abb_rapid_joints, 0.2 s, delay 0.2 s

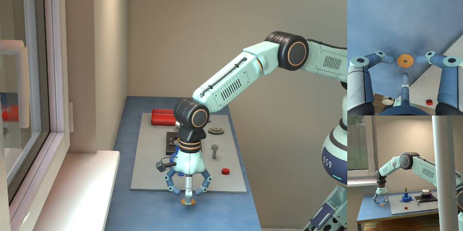R joints -12 56 54 -3 60 124, 627 141 15, 0 -1 -100, -35 -94 1, 47, tips 0 -31 132, 28 16 133, -27 16 132. Torso joints 241. Base. Camera 1174 1484 781, -33 -88 -34, -94 34 3
MoveAbsJ [-12.3,56.2,54.3,-2.8,60.4,123.8], vmax, fine, tool0;
g_MoveTo 47.3;
Set_thumb [0.0,-31.5,132.4];
Set_index [27.7,15.9,132.6];
Set_middle [-27.1,16.0,132.5];
Set_torso [240.8];
Set_base [0.0,0.0,0.0];

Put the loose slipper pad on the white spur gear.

MoveAbsJ [-12.3,57.8,54.1,-2.8,59.0,123.6], vmax, fine, tool0;
g_MoveTo 38.2;
Set_thumb [0.0,-27.5,132.4];
Set_index [23.7,13.9,132.6];
Set_middle [-23.1,13.0,132.5];
Set_base [0.0,0.1,0.0];
